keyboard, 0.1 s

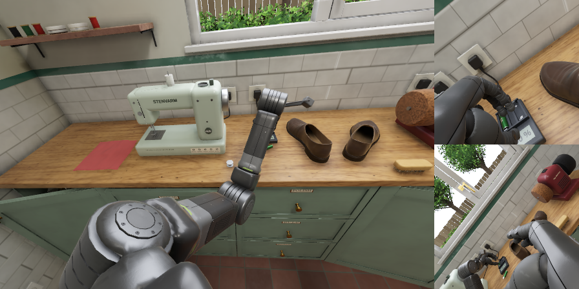R 380 152 76, -70 5 71, 72 5 70, 96, tips 15 -12 123, 21 106 124, 4 106 125, -13 107 122, -28 104 102. L 192 386 604, 13 97 22, -14 24 -96, 25, tips 15 -27 125, 24 -67 125, 7 -67 125, -10 -40 66, -21 -39 60. Camera 1318, -6 61 79, 100 9 0

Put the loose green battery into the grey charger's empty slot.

L> a6 f3 s7 q4 l1 x1
